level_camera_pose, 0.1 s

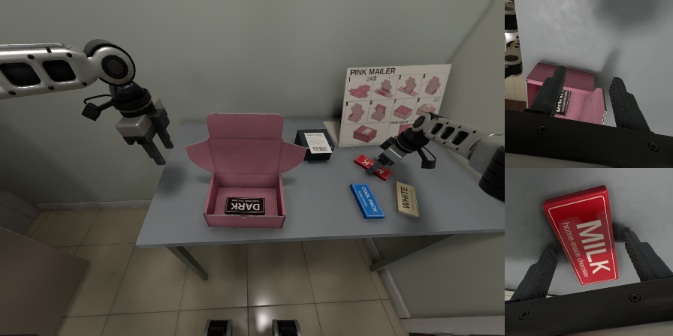R 465 496 449, -14 97 18, -78 0 -62, 78. L -227 317 333, 7 100 -1, 2 0 100, 50. Base. Head 0 49. Camera 515, 0 75 66, 100 0 0
R616624362486597518422500438078 L443579333507600499502500600050 B500500500 E500500

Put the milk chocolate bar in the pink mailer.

R616625362486597518421500438078
